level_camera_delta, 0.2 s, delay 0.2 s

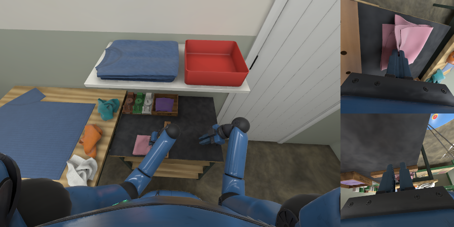R 177 705 318, -60 80 3, -5 0 -100, 15. L -112 762 330, -55 83 10, -84 -55 -2, 3. Head 3 54. Camera 794, 0 81 58, 100 0 0

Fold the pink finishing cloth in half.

R500500500 L501505500500500509498 E501500
